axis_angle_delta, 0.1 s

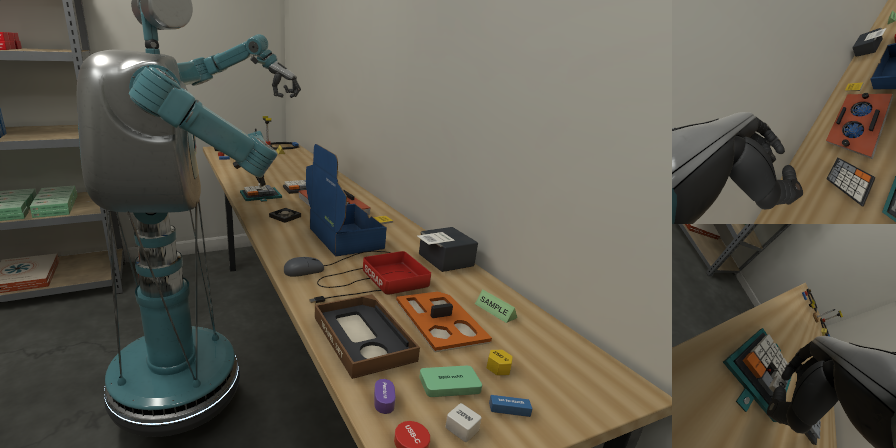R 390 176 859, 32 4 -95, -2 100 3, 6, tips 18 32 107, 18 61 108, 6 45 63. L 521 299 1163, 3 -1 -100, -94 35 -3, 12, tips 18 -28 106, 17 -66 108, 7 -43 74. Base. Camera 76 -1428 1358, 33 86 -38, 94 -35 3

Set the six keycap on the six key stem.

right position: 0.2 3.4 -1.3; rotation: 0.65 -0.68 0.33 0.4; gripper: 0.0; thumb: 0.0 0.4 -0.2; index: 0.1 -0.6 -0.3; middle: 0.0 0.0 0.0
left position: 0.0 0.0 0.0; rotation: -0.85 -0.40 -0.34 0.1; thumb: 0.0 0.0 0.1; index: 0.0 0.1 0.0; middle: 0.0 0.0 0.0
